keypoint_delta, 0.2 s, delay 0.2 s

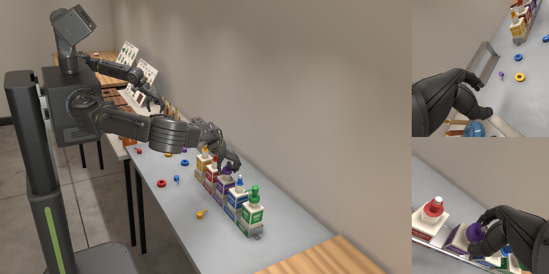R 110 672 1035, -1 100 -1, 95 2 31, 46, tips 13 10 104, 20 68 105, 5 68 106, -8 34 52, -18 33 47. L -239 625 1510, 0 100 0, -100 0 3, 45, tips 12 -11 104, 20 -68 105, 5 -68 106, -8 -34 55, -18 -33 50. Base. Camera 829, 2 45 89, 100 -4 0

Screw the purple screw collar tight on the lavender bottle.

R501499500538501467467500535t500500500i500500500m500500500r500500503l500500501 L500500500496500500505500500t500500500i500501500m500500500r500500500l500500500
